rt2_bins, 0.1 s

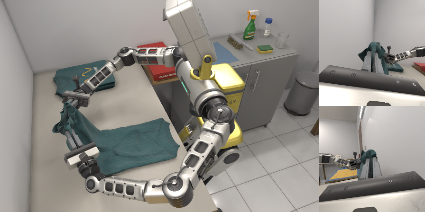R 597 -57 1040, 25 90 36, 93 -33 16, 7. L 591 99 1041, 33 -87 35, -90 -41 -16, 7. Base. Camera 423 779 1748, -18 -71 -68, -97 25 -1

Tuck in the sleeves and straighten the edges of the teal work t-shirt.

0 132 127 127 126 132 123 237 132 129 127 131 131 131 238 128 128 128
